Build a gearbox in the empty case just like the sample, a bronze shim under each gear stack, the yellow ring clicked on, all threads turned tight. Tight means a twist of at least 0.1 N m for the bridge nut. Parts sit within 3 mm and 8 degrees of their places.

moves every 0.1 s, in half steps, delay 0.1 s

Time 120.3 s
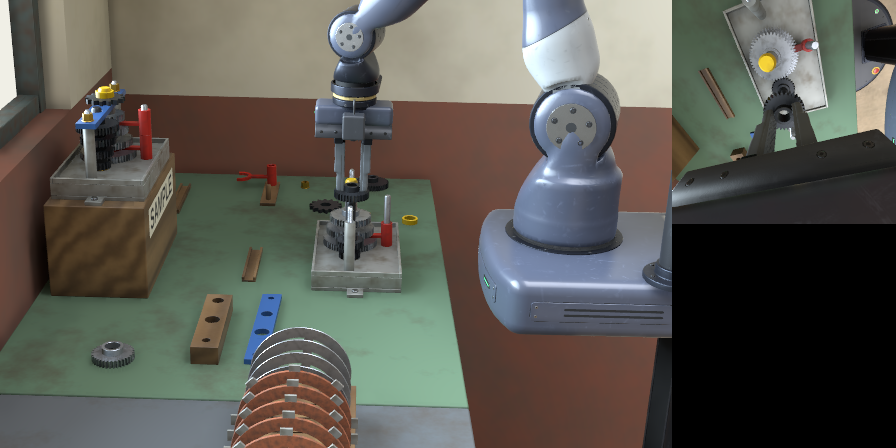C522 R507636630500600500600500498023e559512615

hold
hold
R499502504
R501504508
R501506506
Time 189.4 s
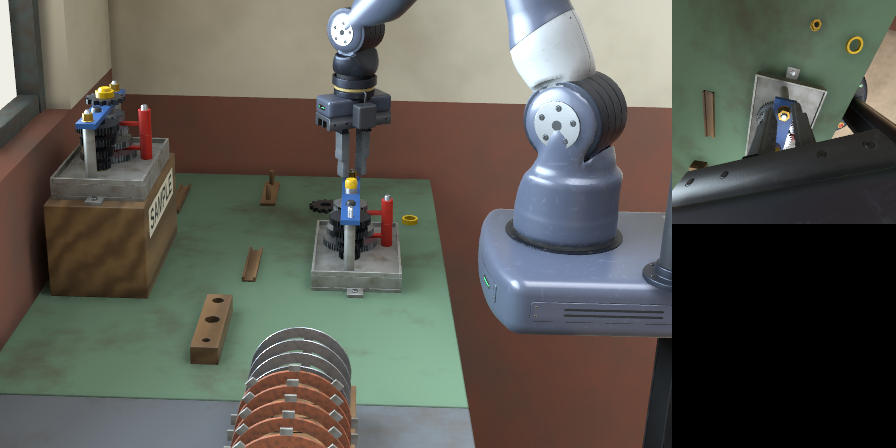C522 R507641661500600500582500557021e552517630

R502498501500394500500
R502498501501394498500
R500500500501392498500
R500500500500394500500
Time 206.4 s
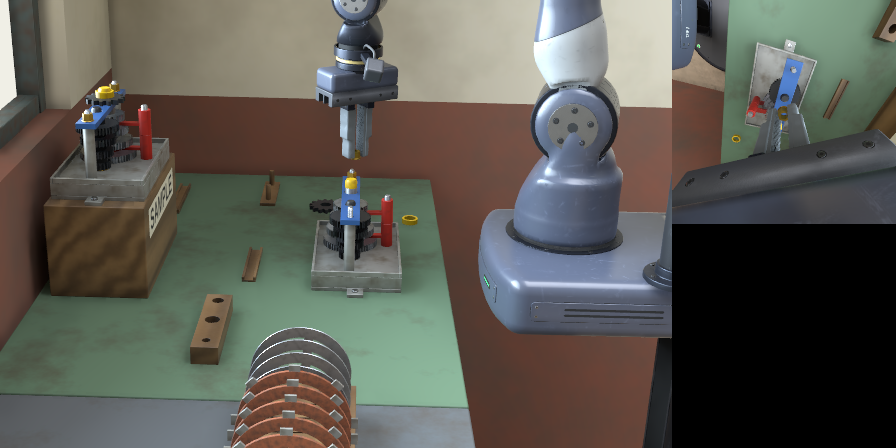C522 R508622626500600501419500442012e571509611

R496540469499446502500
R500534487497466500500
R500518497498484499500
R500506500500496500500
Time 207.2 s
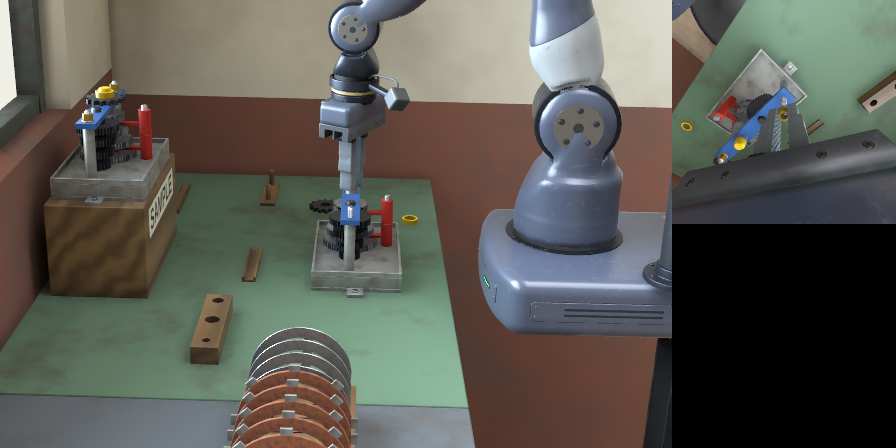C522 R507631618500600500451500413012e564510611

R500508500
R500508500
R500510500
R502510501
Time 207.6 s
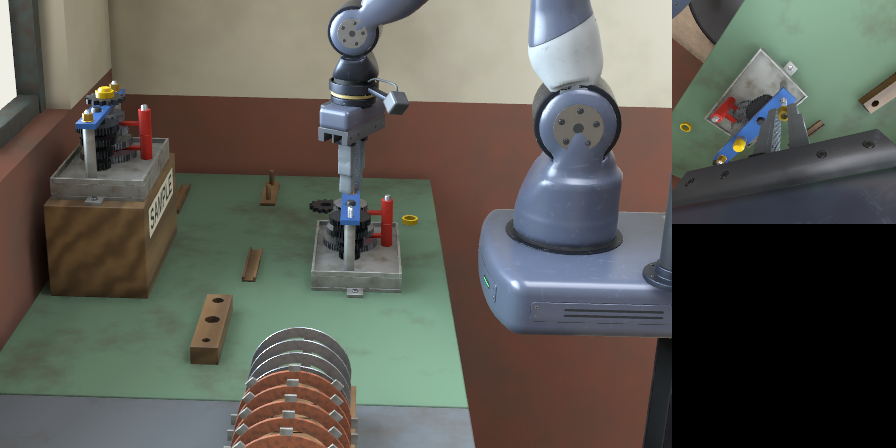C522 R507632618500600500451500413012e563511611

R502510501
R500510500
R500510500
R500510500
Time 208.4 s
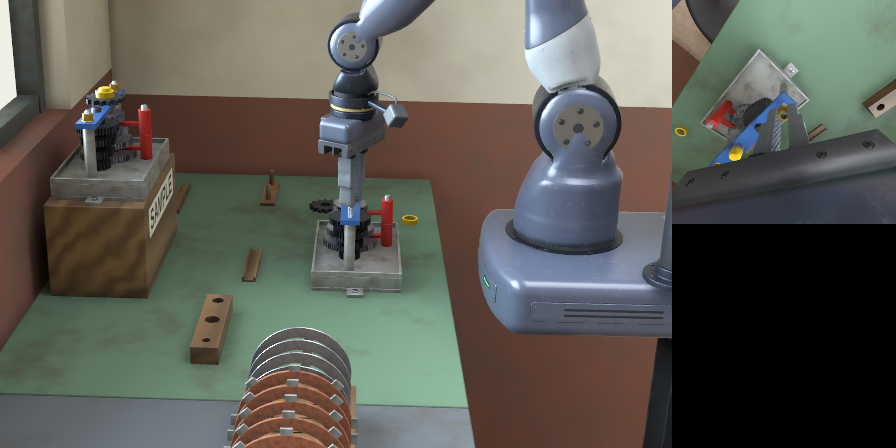C522 R507637618500600500451500413012e559512611

R502510501
R502510501
R502510501
R500508500
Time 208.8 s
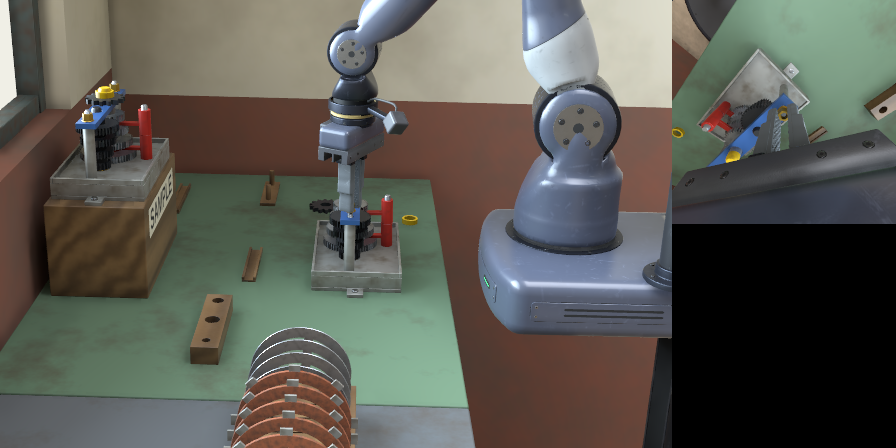C522 R507639618500600500451500413012e556512612

R500506500
hold
hold
R500502500499546502490
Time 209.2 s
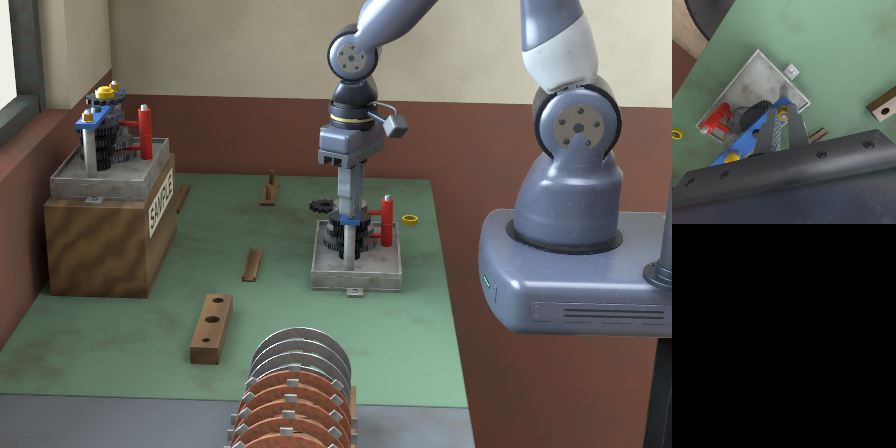C522 R507640618500600500451500413012e555513612

R500502500499590502500
R500502500500606500500
R500502500500606500500
R500502500499608502500
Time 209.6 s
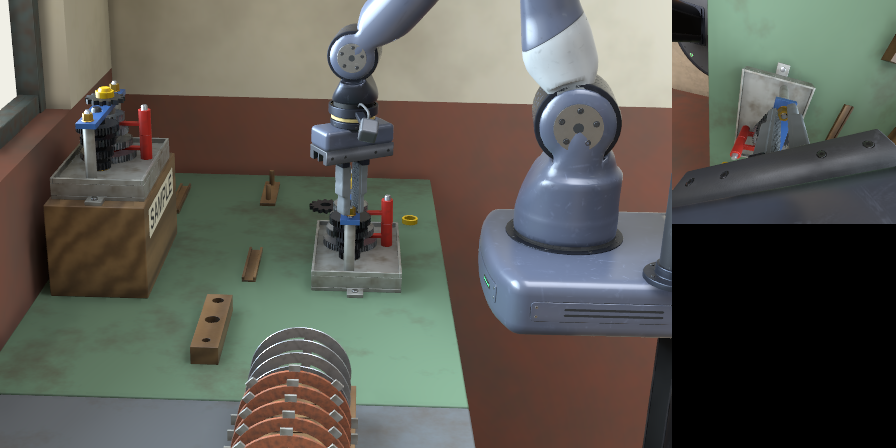C522 R507640618500600500409500457012e555513612

R500502500499610502500
R500502500500610500500
R500502500500608500500
R500502500499608502500
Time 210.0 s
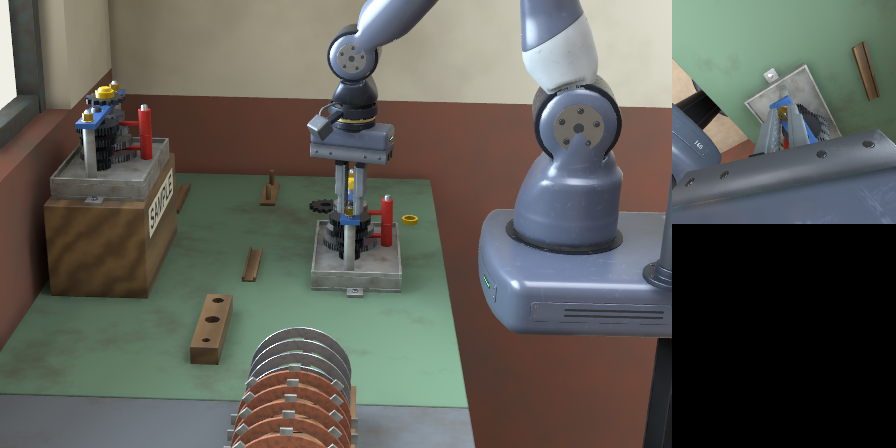C522 R507641618500600500407500537012e555513612

R500502500499608502500
R500502500499610502500
R500502500499610502500
R500502500499608502500
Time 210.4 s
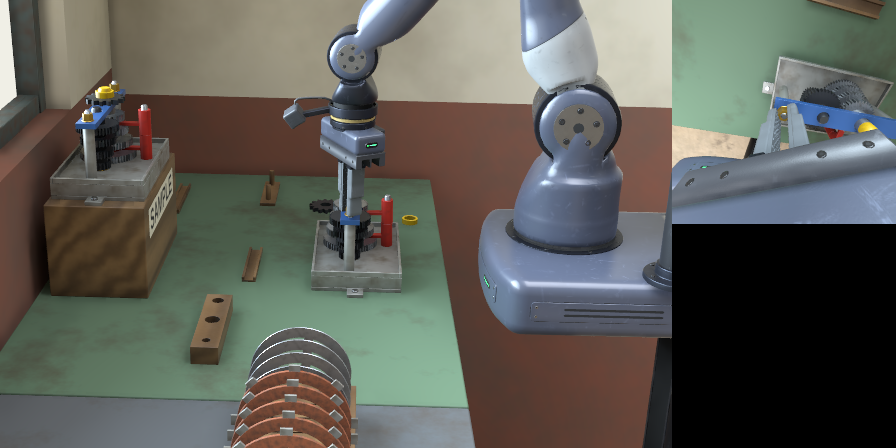C522 R507641618500600500463500593012e555513612

R500502500499608502500
R500502500499608502500
R500502500499608502500
R500502500499606502500
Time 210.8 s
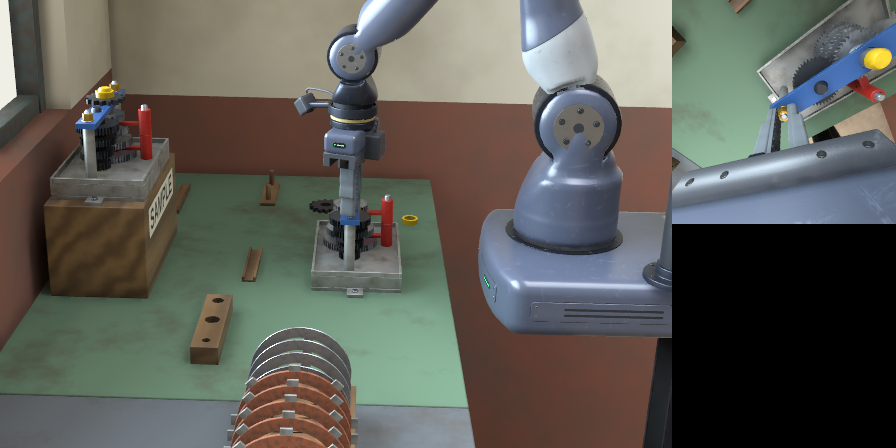C522 R507641618500600500532500595012e555513612

R500502500499610502500
R500502500499610502500
R500502500499608502500
R500502500499606502500
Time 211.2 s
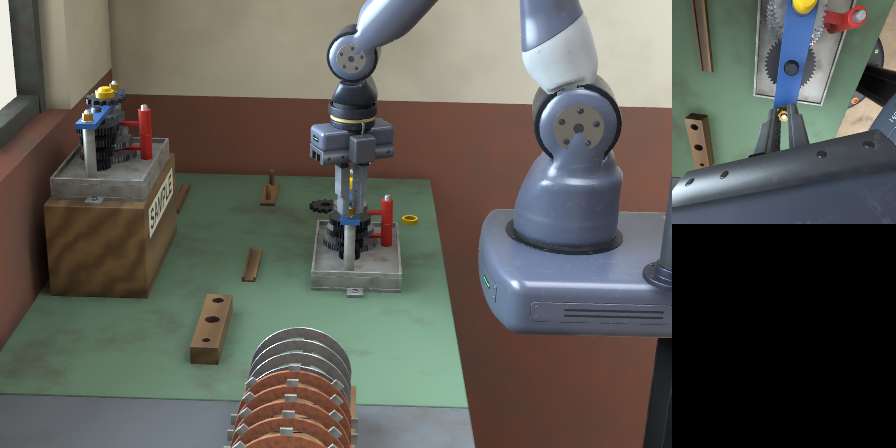C522 R507641618500600500594500533012e555513612

R500502500499608502500
R500502500499610502500
R500502500499610502500
R500502500499608502500
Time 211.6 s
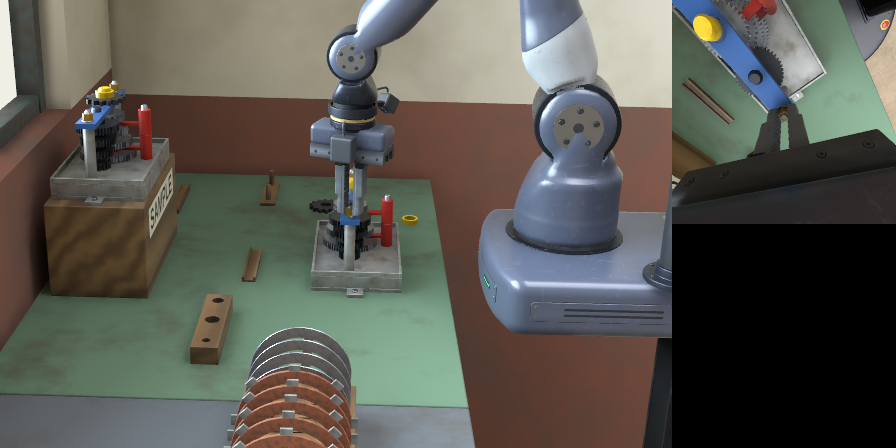C522 R507641618501600500593500464012e555513612

R500502500499610502500
R500502500499608502500
R500502500499602502510
R500502500500564500509
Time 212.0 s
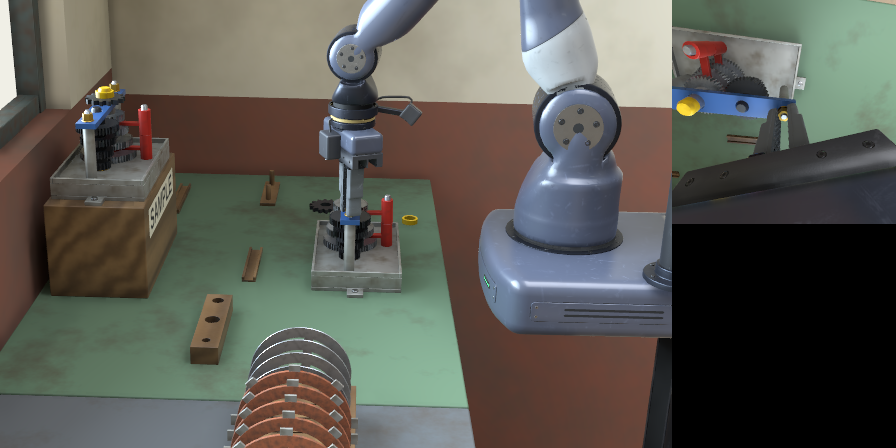C522 R507641618500600500529500404013e555513612

R500502500500522500500
hold
R502500501500494500500
R502498501500456500500
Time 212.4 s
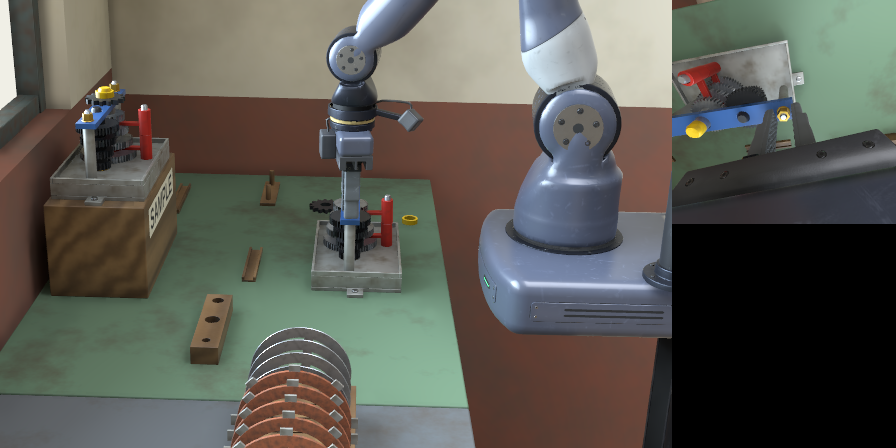C522 R507641618500600500512500401021e554513612

R502498501500416500500
R500500500500398500500
R500500500500392500500
R500498500500392500500
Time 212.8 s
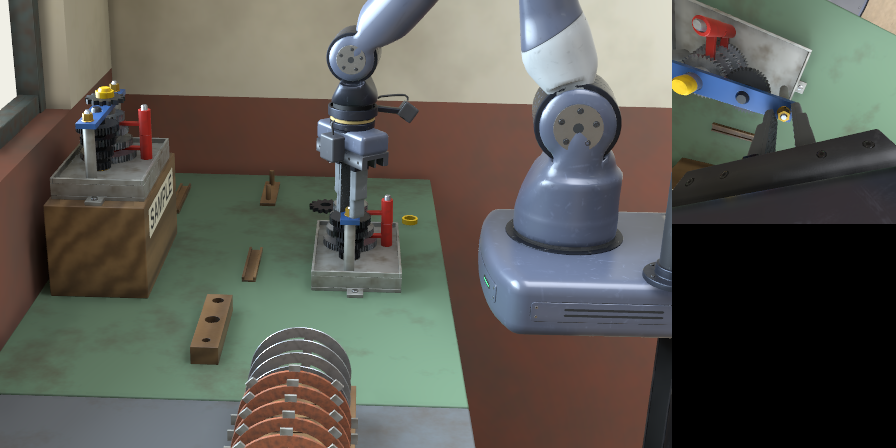C522 R507641618500600500559500419021e555513612

R502498501500394500500
R502500501500394500500
R502500501500394500500
R502500501500394500500
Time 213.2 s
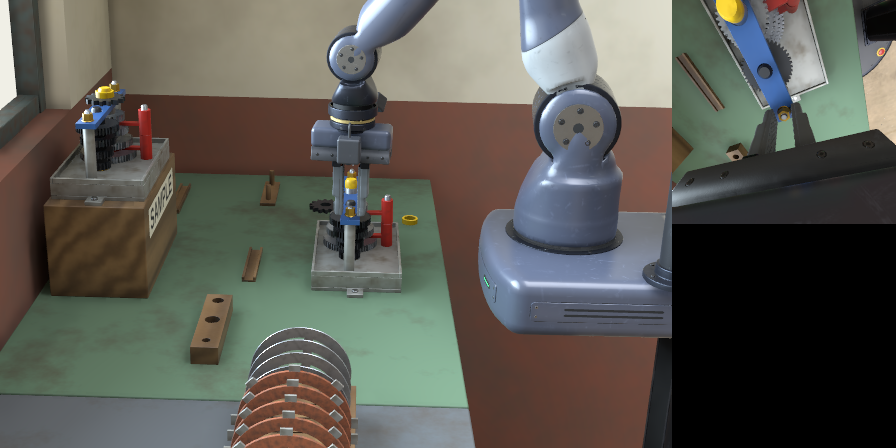C522 R507641618500600500600500498021e555513612

R500498500500394500500
R500498500500392500500
R500498500500394500500
R502500501501396498500
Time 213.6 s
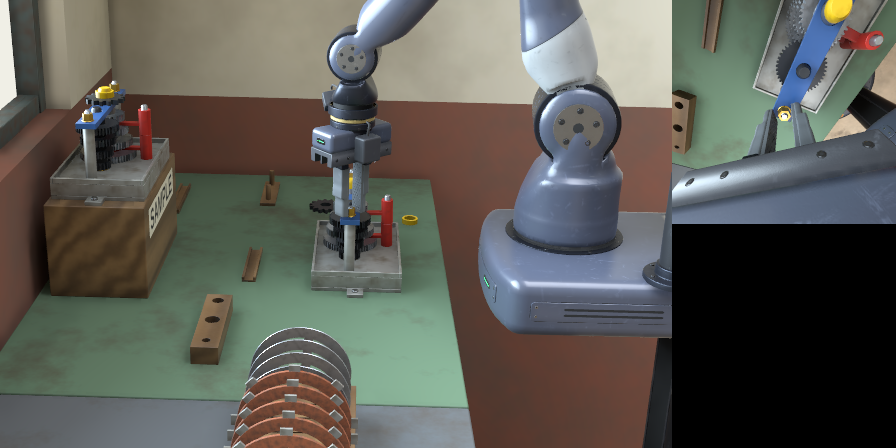C522 R507641618500600500571500571021e555513612

R500500503503394500500
R502500501500394500500
R502498501500394500500
R500498500500392500500
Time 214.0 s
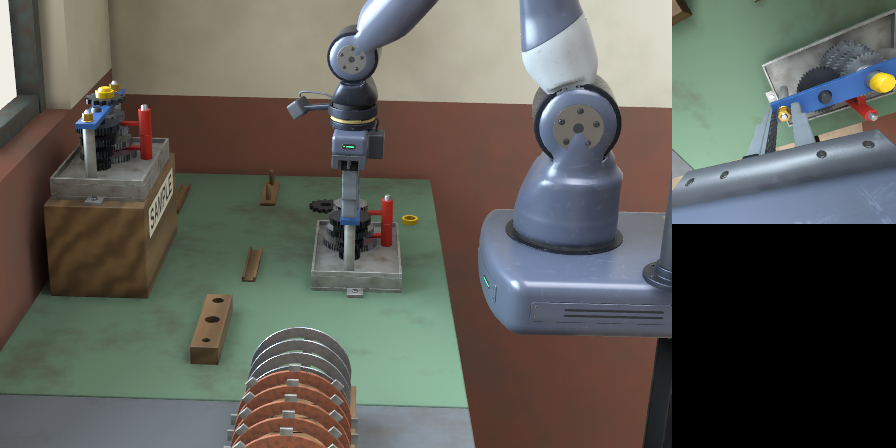C522 R507641618500600500498500600021e555513612

R500500500500394500500
R500500500501394498500
R502498501501394498500
R502498501500394500500
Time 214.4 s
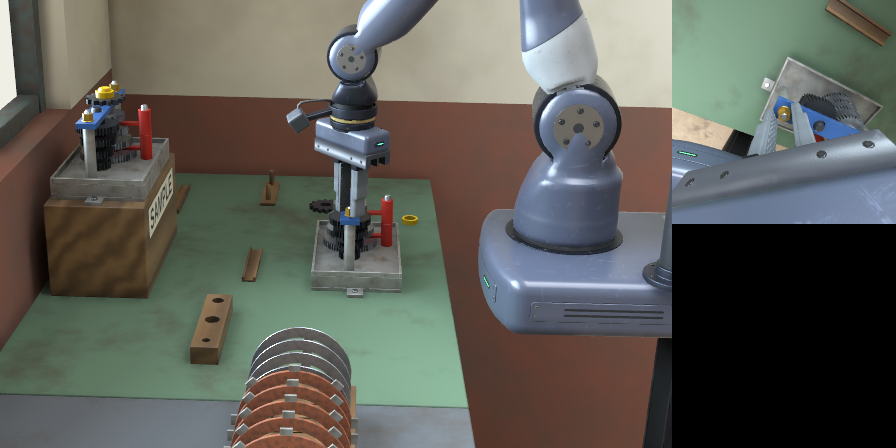C522 R507641618500600500427500568021e555513612

R502500501500392500500
R500500500500394500500
R500498500500394500500
R502498501500394500500
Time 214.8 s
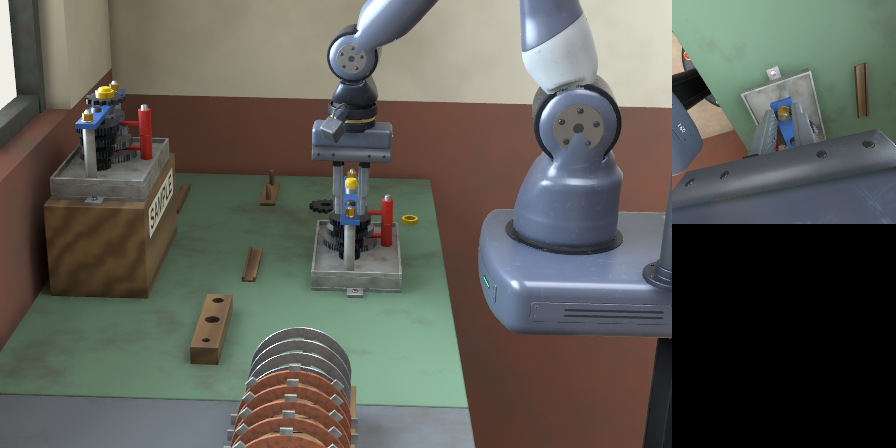C522 R507641618500600500400500494021e555513612

R502500501500402500500
R500500500500438500500
hold
hold
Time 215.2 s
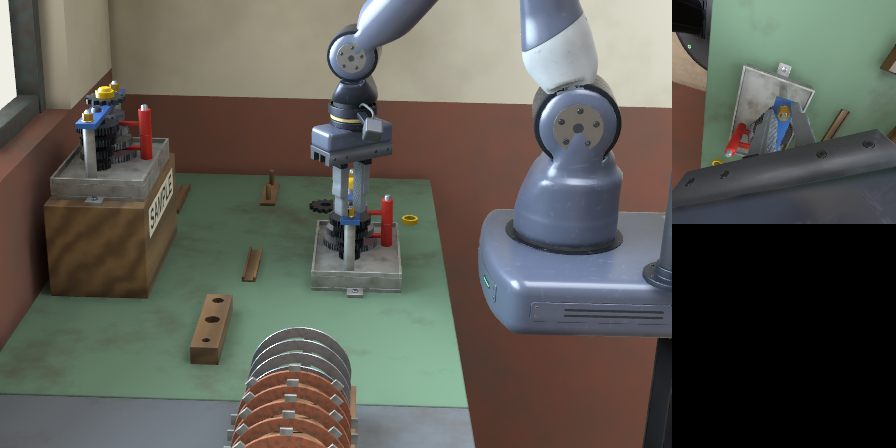C522 R507641618500600500419500442021e555513612

R502500501500500500487
hold
hold
hold
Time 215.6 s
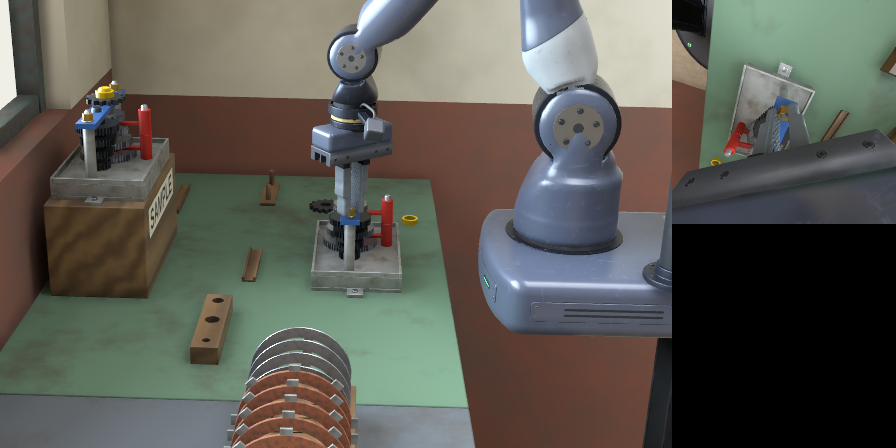C522 R507641618500600500420500441013e555513612

hold
hold
R500498500500544500500
R499498502500590500500
R499498502499606502500
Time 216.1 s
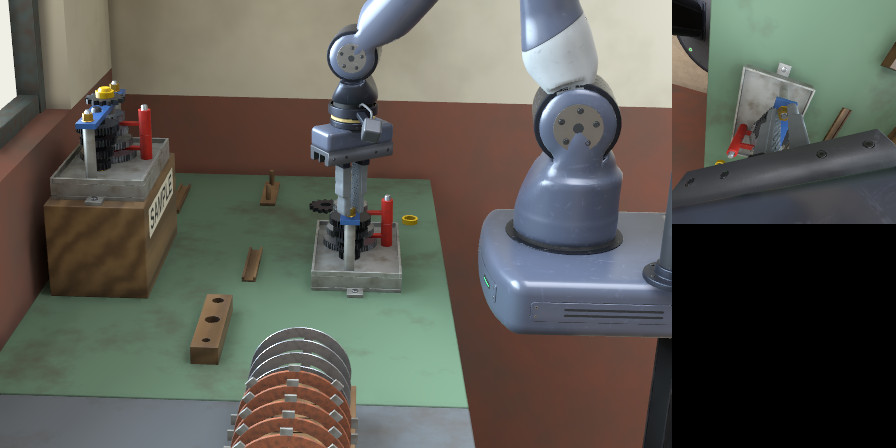C522 R507641618500600500417500444012e555513612

R500498500500608503500
R500500500500606500500
R500500500500606500500
R500500500499608502500
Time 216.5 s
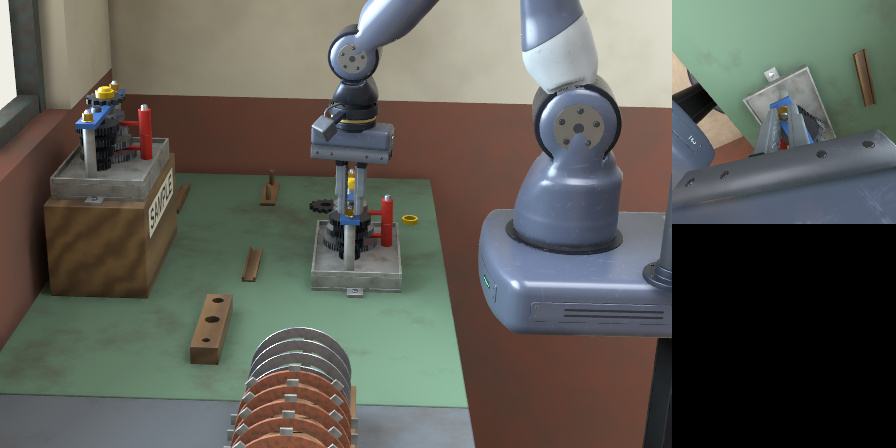C522 R507641618500600500404500529012e555513612

R500500500499608502500
R500500500499606502500
R500500500500606500500
R500500500499606502500
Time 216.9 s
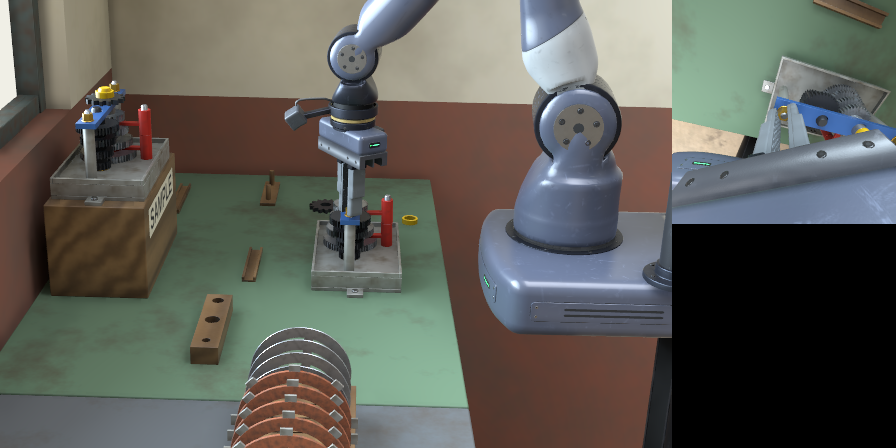C522 R507641618500600500455500589012e555513612

R500500500499608502500
R500500500499606502500
R500500500499606502500
R500500500499606502500
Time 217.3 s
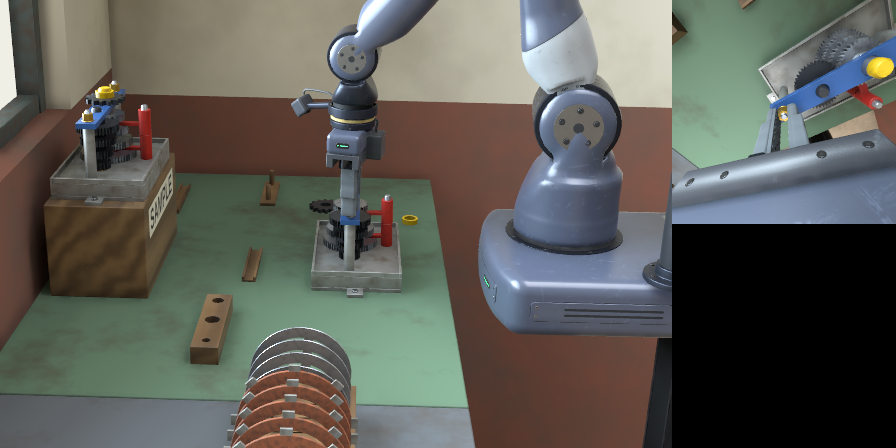C522 R507641618500600500534499594012e555513612

R500500500499608502500
R500500500499608502500
R500500500499608502500
R500500500499606502500
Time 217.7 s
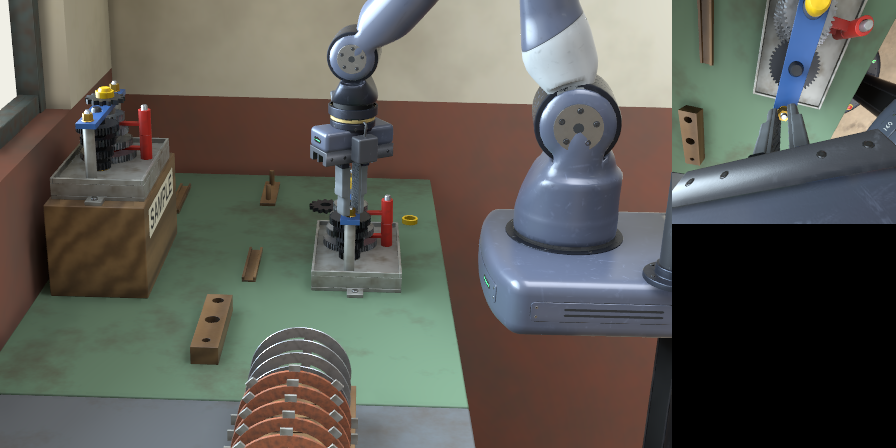C522 R507641618500600500586500551012e555513612

R500500500499606502500
R500500500499606502500
R500500500499608502500
R500500500499606502500
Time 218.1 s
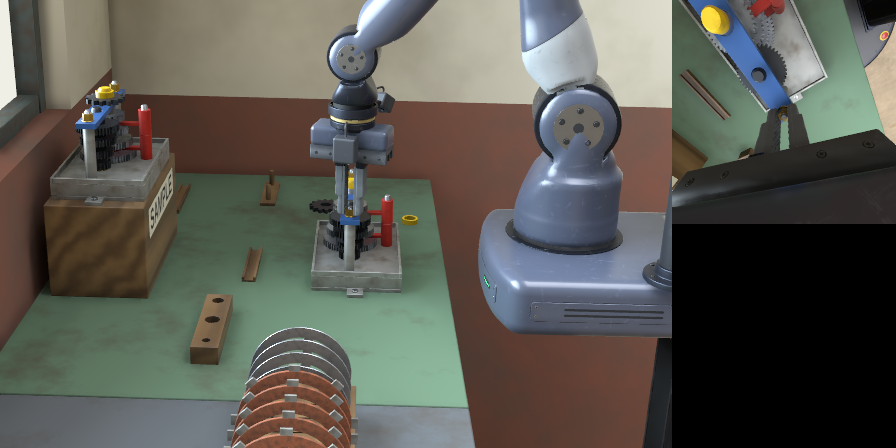C522 R507641618500600500596500473012e555513612

R500500500499606502500
R500500500499606502500
R500500500499598502510
R500500500500562500509
